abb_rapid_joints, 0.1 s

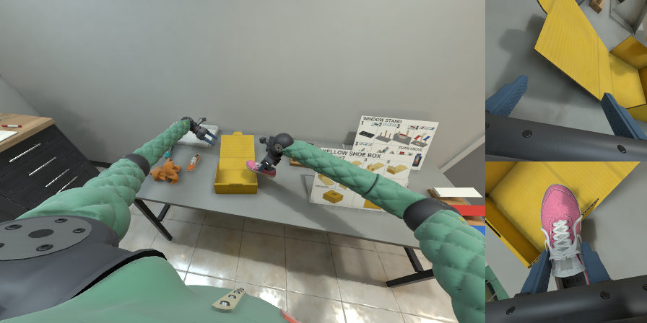R joints 62 21 -79 98 -114 71 -6, 732 145 946, 8 37 -93, 98 -20 0, 42. L joints 46 43 -38 47 -67 86 -76, 902 532 888, 12 -83 -55, -89 -33 31, 105. Torso joints 815. Base. Head 21 45. Camera 143 34 1577, 66 25 -71, 36 -93 0
T_ROB_R: MoveAbsJ [61.9,21.3,-78.6,98.4,-114.4,71.5,-5.5], vmax, fine, tool0;
T_ROB_R: g_MoveTo 41.7;
T_ROB_L: MoveAbsJ [46.3,43.4,-37.9,46.7,-67.1,85.6,-75.6], vmax, fine, tool0;
T_ROB_L: g_MoveTo 104.6;
Set_torso [815.4];
Set_base [0.0,0.0,0.0];
Set_head [20.9,44.5];

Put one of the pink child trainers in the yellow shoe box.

T_ROB_R: MoveAbsJ [63.6,15.0,-79.6,91.4,-108.3,71.6,-20.0], vmax, fine, tool0;
T_ROB_R: g_MoveTo 32.5;
T_ROB_L: MoveAbsJ [46.3,43.4,-37.9,46.6,-67.1,85.6,-75.6], vmax, fine, tool0;
Set_head [20.8,44.5];
